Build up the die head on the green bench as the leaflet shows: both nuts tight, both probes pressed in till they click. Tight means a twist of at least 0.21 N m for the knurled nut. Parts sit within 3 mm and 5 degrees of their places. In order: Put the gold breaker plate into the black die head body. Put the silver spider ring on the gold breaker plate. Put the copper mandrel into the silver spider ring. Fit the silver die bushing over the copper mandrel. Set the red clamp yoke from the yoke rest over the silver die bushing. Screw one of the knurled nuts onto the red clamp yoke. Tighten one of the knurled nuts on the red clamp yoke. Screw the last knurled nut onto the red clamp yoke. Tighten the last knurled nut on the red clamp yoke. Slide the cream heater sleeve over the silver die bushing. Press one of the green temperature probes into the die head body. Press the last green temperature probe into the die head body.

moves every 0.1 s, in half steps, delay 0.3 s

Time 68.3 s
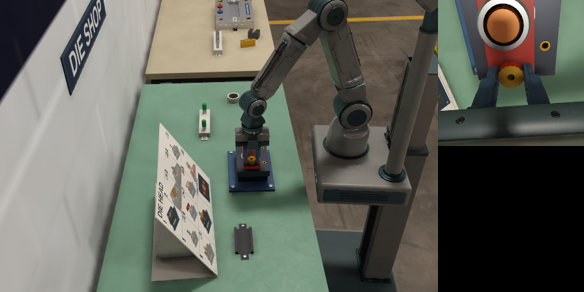C538 R518761565500600500600500491029e573638590

R498500500500620502500
R498500500500620500500
R498500500500620500500
R498500500500622502500
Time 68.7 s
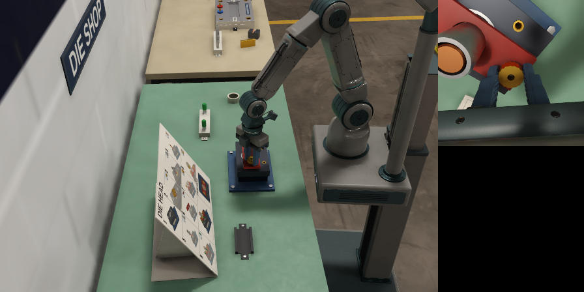C538 R518761565500600500557500418029e574638587

R498500500500622502500
R498500500500622502500
R498500500500620500500
R498500500500620500500
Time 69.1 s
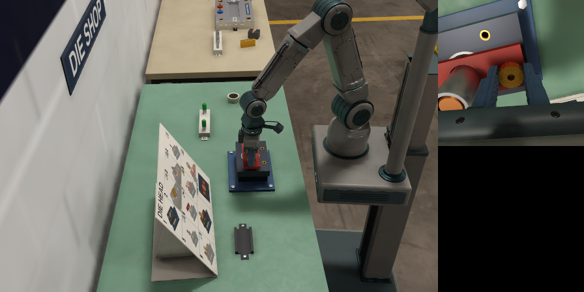C538 R518761565500600500475500403029e575638584

R500500500500620502500
R500500500500622502500
R500500500500622502500
R500500502500620502500
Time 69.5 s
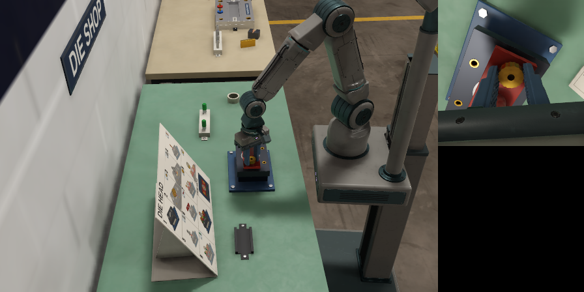C538 R518761565501600500410501456029e576638581

R500500502500614502500
R500500502500588502500
R500500500500556502511
R500500500500528502500
